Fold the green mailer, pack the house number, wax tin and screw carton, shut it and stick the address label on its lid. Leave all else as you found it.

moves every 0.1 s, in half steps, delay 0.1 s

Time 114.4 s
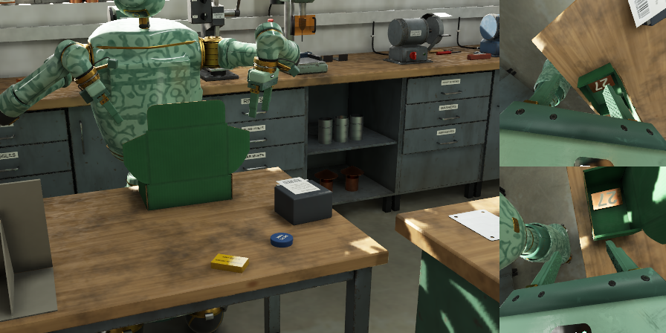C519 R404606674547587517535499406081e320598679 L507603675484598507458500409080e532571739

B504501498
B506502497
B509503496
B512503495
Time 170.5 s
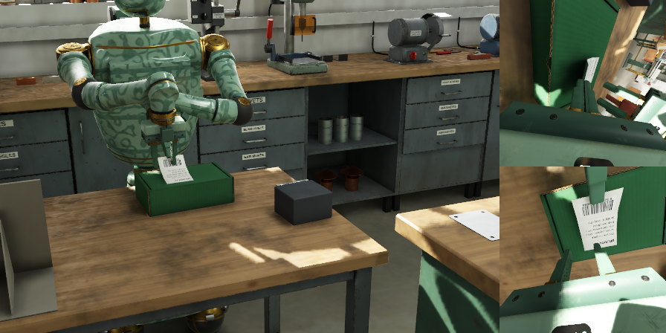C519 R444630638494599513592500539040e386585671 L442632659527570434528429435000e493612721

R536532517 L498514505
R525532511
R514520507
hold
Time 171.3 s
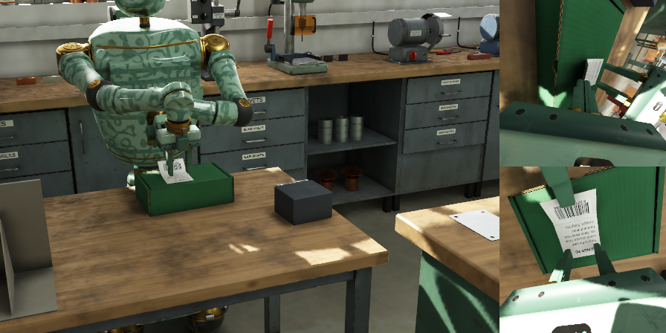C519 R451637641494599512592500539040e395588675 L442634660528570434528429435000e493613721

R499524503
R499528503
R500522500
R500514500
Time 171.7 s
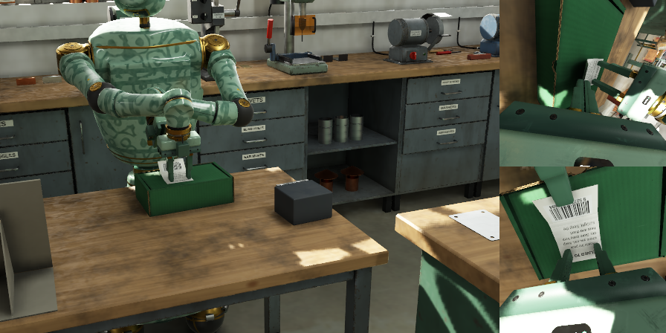C519 R451641642495599513592500539040e395589676 L442634660528570434528429435000e493613721

R500514500 L499500503501500502520
hold
hold
hold
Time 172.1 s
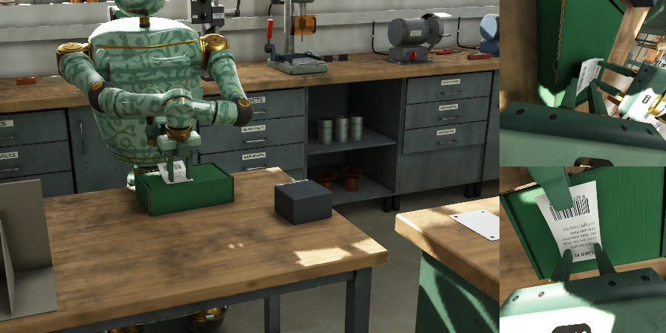C519 R451641642494599512592501539040e396589677 L442634660528570435528429435020e493613721

L500500500
L493496514
L487492530500500500505
L482486539
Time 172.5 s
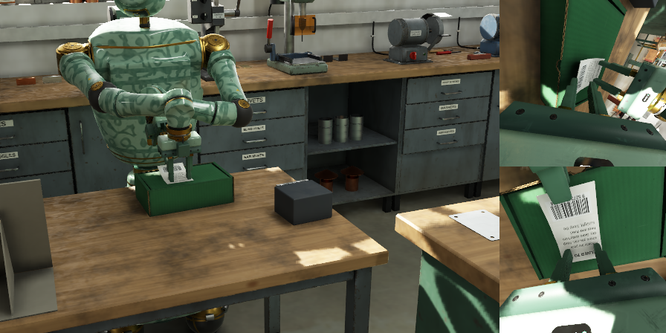C519 R451641641494599512592501539040e396589677 L441634663527571435528429435020e493614722

R498510501 L489482540502500499512e484520509
R499498503 L526476539511500504500e531486501
R495484509 L567472538519500509508e585440494
R486480533 L590470538525500511500e614408499
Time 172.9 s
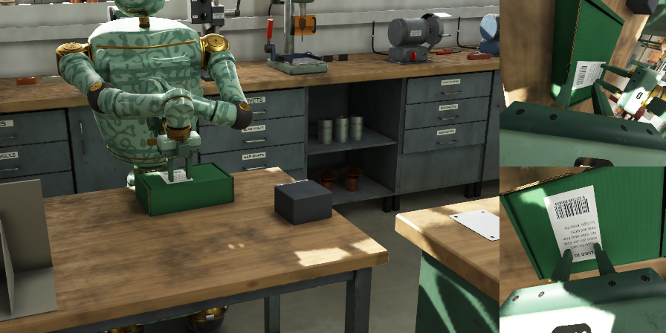C519 R451641642494599513592500539040e395589676 L443630671525574438529433432042e493616723

R477490552 L592470539530498513509e616396514
R480514542 L590472538537498514500e605404529
R490526522 L592470539540498515509e595424545
R497522508 L592470539541500517500e577450555
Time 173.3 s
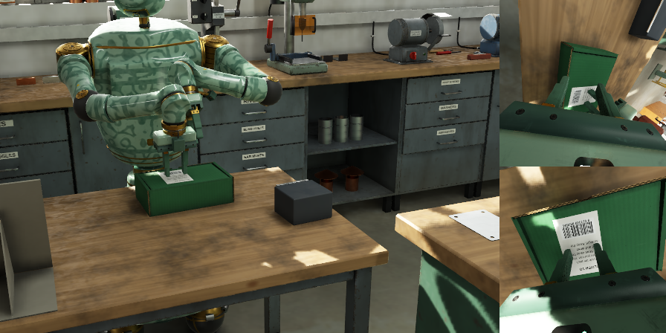C519 R448641650495599513592500539040e385594673 L463623680518588457534453419060e517597726

R498508505 L585470538538500516500e561462553
R498494505 L552482523525498511500
R496482511 L519494507
R485480531
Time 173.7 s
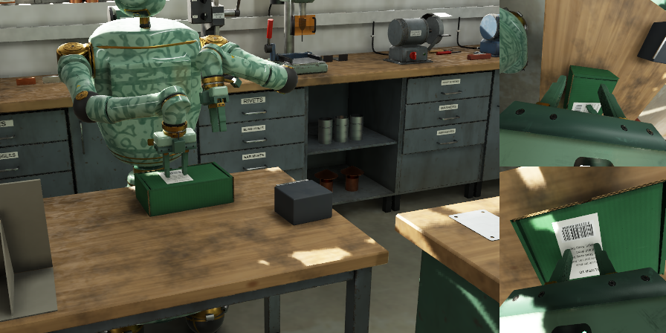C519 R447641651494599513592500539040e385595673 L477619686509597477538475411059e530589736

R478490554500500500500
R480512544
R491526519
R496522506
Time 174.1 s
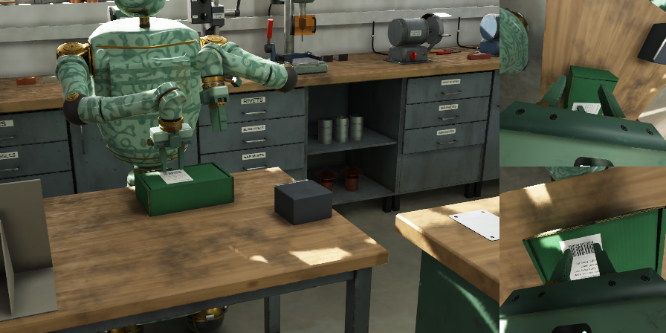C519 R444641659495599512592500539040e378597671 L477619686509597477538475411059e530588737

hold
hold
R485464496502500499512
R466426487502500499518
R436424474
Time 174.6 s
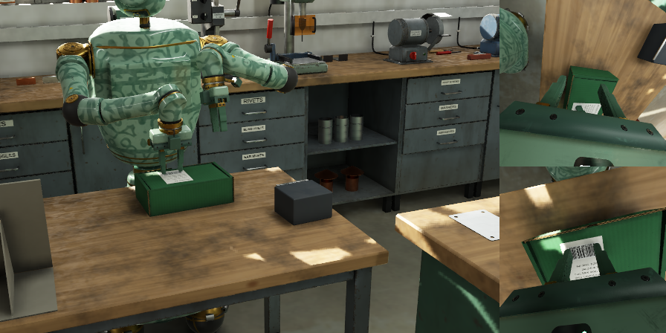C519 R443640658495599513592500539044e376596670 L478619686509597477538475411059e530588737

R411448463501500502506
R400462457
R397464456500500500506
R397462456
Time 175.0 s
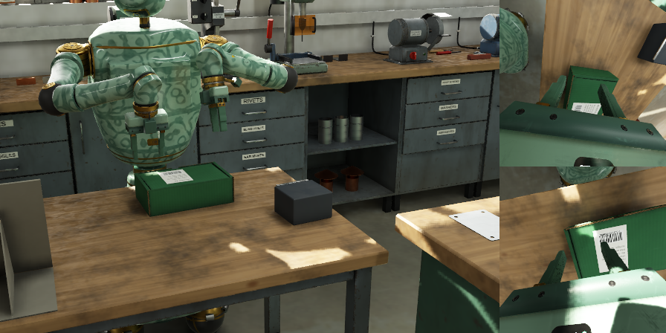C519 R426627651495599513592500539064e361587665 L477619686509597477538475411059e530588737

R405464460
R438478473
R479492492501500502500
Re499488498
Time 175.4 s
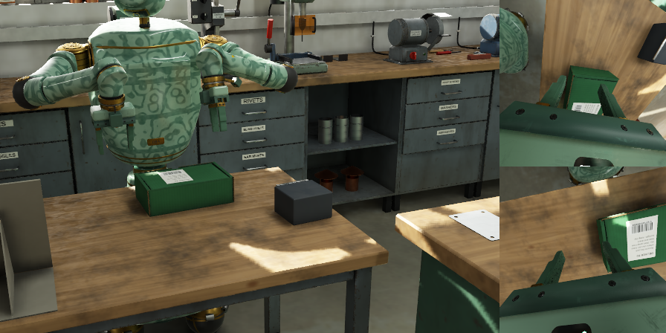C519 R407621643496599513592499539070e346583665 L477619686509597477538475411059e530588737

hold
hold
hold
hold
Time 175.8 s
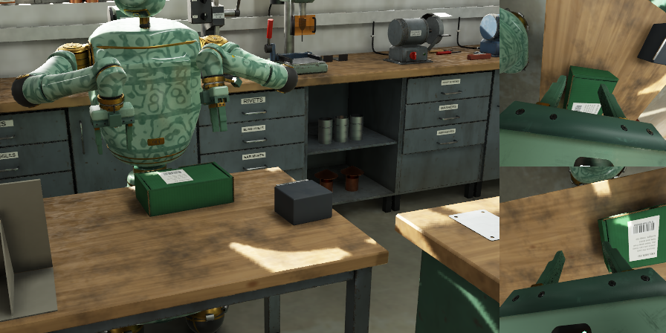C519 R407621643495599513592500539070e345581665 L477619686509597477538475411059e530588737

hold
hold
hold
hold
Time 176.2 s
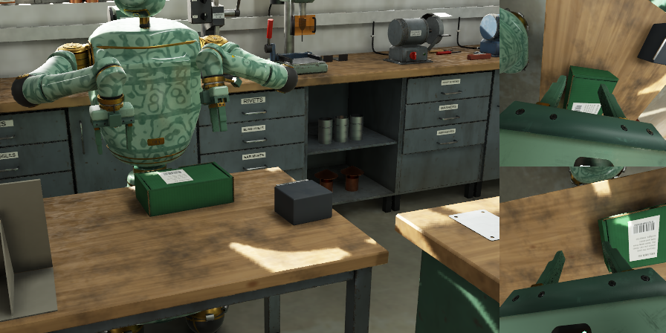C519 R407621643495599513592500539070e345581665 L477619686509597477538475411059e530588737

hold
hold
hold
hold
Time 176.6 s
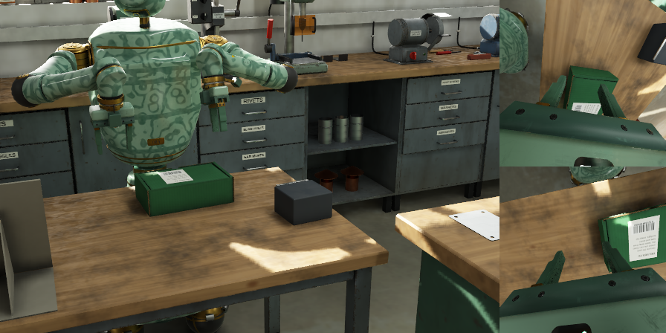C519 R407621643495599513592500539070e345581665 L477619686509597477538475411059e530588737

done
